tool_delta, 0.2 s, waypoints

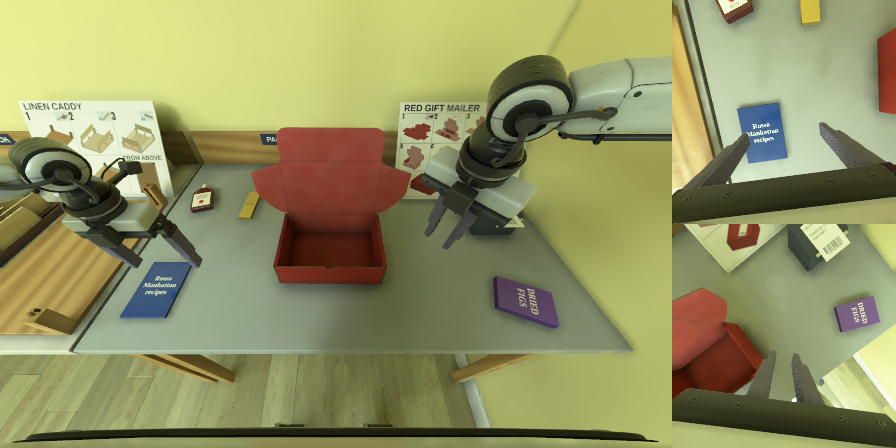R 203 339 276, 6 99 14, 70 6 -72, 29. L -384 431 276, 1 100 4, 100 -1 0, 128. Base. Head 0 48. Camera 527, 0 74 67, 100 0 0

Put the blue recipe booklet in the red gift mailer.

R506526485495492515500 L485458515501496499500 B500500500 E500500
